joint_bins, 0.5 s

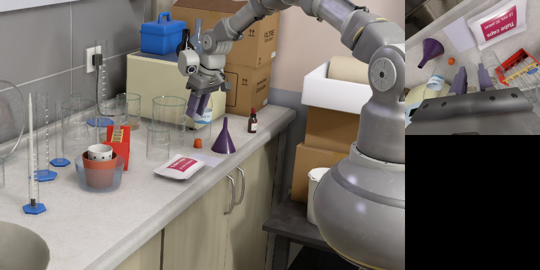R joints 20 64 11 67 -9 35 -10, 695 -155 153, 28 0 -96, 0 100 0, 28. Torso joints 320. Camera -448 1201 695, 60 -73 -33, -76 -65 6

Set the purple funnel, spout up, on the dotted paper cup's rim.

161 155 138 75 130 159 88 76 128
